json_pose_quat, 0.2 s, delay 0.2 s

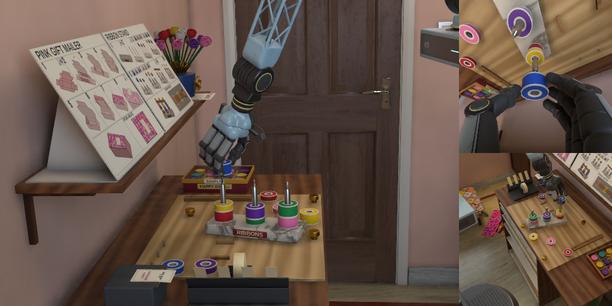R 760 -12 215, 32 -31 -90, 73 68 3, 50, tips 0 -39 176, 30 27 178, 0 34 179, -30 28 178. Camera 799 1703 680, -3 -97 -25, -100 5 -4
{"arm": {"position": [0.760, -0.012, 0.215], "rotation": [0.212, 0.391, 0.892, -0.078], "gripper": 0.050, "thumb": [0.000, -0.039, 0.176], "index": [0.030, 0.027, 0.178], "middle": [0.000, 0.034, 0.179], "ring": [-0.030, 0.028, 0.178]}}

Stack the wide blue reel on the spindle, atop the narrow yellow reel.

{"arm": {"position": [0.760, -0.012, 0.203], "rotation": [0.216, 0.388, 0.893, -0.072], "gripper": 0.035, "thumb": [0.000, -0.034, 0.175], "middle": [0.000, 0.028, 0.178]}}
